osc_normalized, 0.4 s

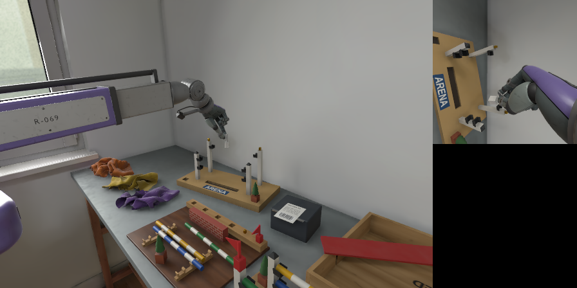R 794 -147 248, 21 -44 -87, 87 50 -4, 0, tips 15 41 122, 23 54 121, 6 54 122, -8 29 66, -17 31 59. Base. Camera 26 -688 512, 76 57 -30, 59 -81 -4

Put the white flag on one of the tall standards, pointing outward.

[0.326, 0.479, 0.000, 0.002, 0.007, -0.401, 1.00, 0.000, 0.000, 0.000, 0.000, 0.000, 0.000, 0.000, 0.000, 0.000, 0.000, 0.000, 0.000, 0.000, 0.000, 0.000, 0.000, 0.000, 0.000]
